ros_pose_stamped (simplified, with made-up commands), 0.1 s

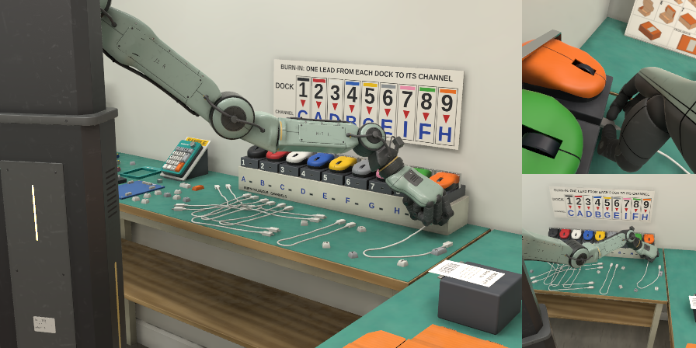R 344 -752 27, 28 -20 -94, -55 -83 1, 0, tips 21 42 129, 25 70 131, 8 54 76, -14 52 67. Base. Camera -1298 -672 552, 95 20 -24, 21 -98 0
pose: {position: {x: 0.3442, y: -0.7519, z: 0.0272}, orientation: {x: 0.943, y: -0.283, z: 0.168, w: 0.058}}
gripper: {position: 0.0005}
thumb: {thumb_x: 0.0215, thumb_y: 0.0421, thumb_z: 0.1285}
index: {index_x: 0.0247, index_y: 0.0695, index_z: 0.1311}
middle: {middle_x: 0.0082, middle_y: 0.0538, middle_z: 0.0755}
ring: {ring_x: -0.0136, ring_y: 0.0516, ring_z: 0.0672}
base: {forward: 0.0000, left: 0.0000, turn_left: 0.000}

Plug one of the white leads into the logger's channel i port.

pose: {position: {x: 0.3483, y: -0.7529, z: 0.0273}, orientation: {x: 0.943, y: -0.282, z: 0.168, w: 0.058}}
gripper: {position: 0.0000}
thumb: {thumb_x: 0.0262, thumb_y: 0.0589, thumb_z: 0.1196}
index: {index_x: 0.0275, index_y: 0.0529, index_z: 0.1211}
middle: {middle_x: 0.0082, middle_y: 0.0538, middle_z: 0.0756}
base: {forward: 0.0000, left: 0.0000, turn_left: 0.001}
